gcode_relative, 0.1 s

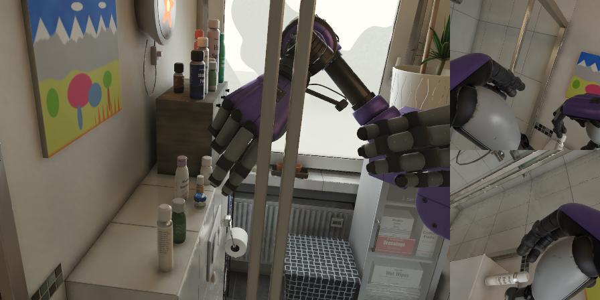R 728 -400 239, 33 -34 -88, 83 54 10, 70, tips 26 34 218, 41 130 219, 11 130 220, -17 70 115, -37 68 104. L 584 -136 366, 38 -81 -44, -90 -21 -39, 168, tips 26 18 216, 37 -182 218, 7 -183 219, -22 -184 213, -49 -181 180. Camera 1220 191 597, -58 -73 -36, -79 61 4

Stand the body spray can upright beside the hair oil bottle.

M2
